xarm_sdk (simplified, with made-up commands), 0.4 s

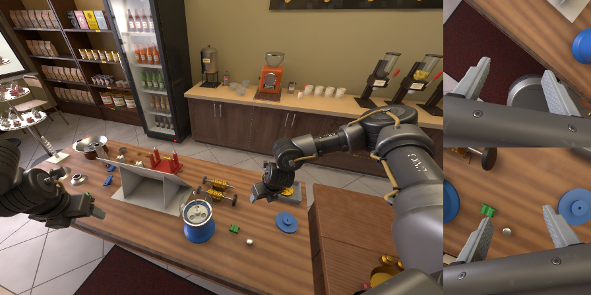R 499 -323 215, 30 0 -95, -2 -100 0, 68. L 525 259 342, 31 -5 -95, -18 -98 0, 70. Base. Camera 132 -28 815, 75 -25 -61, -32 -95 0
right.set_servo_cartesian([498.5, -322.7, 215.4, -179.8, -17.6, -1.1])
right.set_gripper_position(522)
left.set_servo_cartesian([524.8, 258.5, 342.4, -179.8, -18.1, -10.3])
left.set_gripper_position(542)
base.move(0.0, 0.0, 0.0)

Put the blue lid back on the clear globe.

right.set_servo_cartesian([471.6, -418.1, 171.6, -179.8, -17.4, -9.0])
left.set_servo_cartesian([524.8, 258.5, 342.3, -179.8, -18.1, -10.3])
